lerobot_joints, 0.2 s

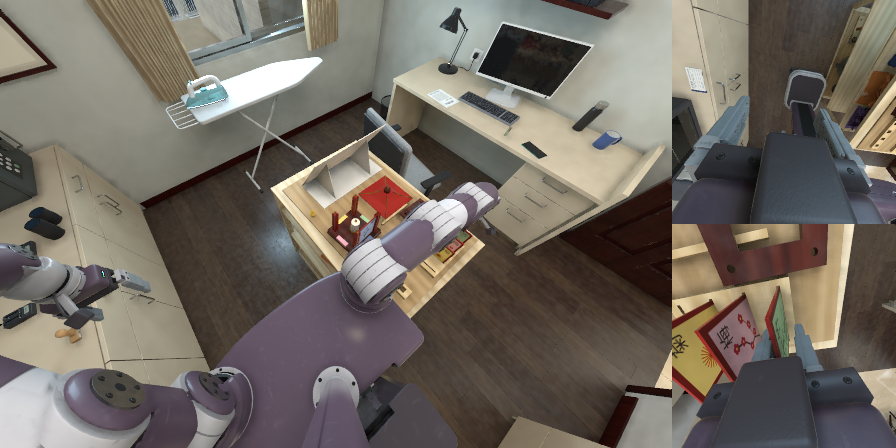R joints 92 85 9 39 0 46 -95, 37 -734 110, 0 -3 -100, 5 -100 3, 30. L joints 17 11 15 109 0 44 -17, 391 290 409, 0 0 -100, 0 -100 0, 94. Torso joints 947. Base. Head -38 60. Camera -7 -44 956, 39 -31 -87, -61 -79 0
{"right_j1.pos": 92.5, "right_j2.pos": 84.5, "right_j3.pos": 8.6, "right_j4.pos": 39.1, "right_j5.pos": 0.2, "right_j6.pos": 46.1, "right_j7.pos": -95.3, "right_grip.pos": 32, "left_j1.pos": 17.3, "left_j2.pos": 11.2, "left_j3.pos": 15.3, "left_j4.pos": 109.4, "left_j5.pos": -0.1, "left_j6.pos": 43.9, "left_j7.pos": -17.4, "left_grip.pos": 100, "t1.pos": 946.7, "forward.pos": 0.0, "left.pos": 0.0, "turn_left.pos": 0.0, "pan.pos": -37.9, "tilt.pos": 59.9}

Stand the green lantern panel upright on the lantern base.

{"right_j1.pos": 92.4, "right_j2.pos": 84.9, "right_j3.pos": 8.8, "right_j4.pos": 39.0, "right_j5.pos": 0.2, "right_j6.pos": 45.4, "right_j7.pos": -95.3, "right_grip.pos": 32, "left_j1.pos": 17.2, "left_j2.pos": 11.2, "left_j3.pos": 15.4, "left_j4.pos": 109.5, "left_j5.pos": -0.1, "left_j6.pos": 43.9, "left_j7.pos": -17.4, "left_grip.pos": 100, "t1.pos": 946.7, "forward.pos": 0.0, "left.pos": 0.0, "turn_left.pos": 0.0, "pan.pos": -37.8, "tilt.pos": 59.9}
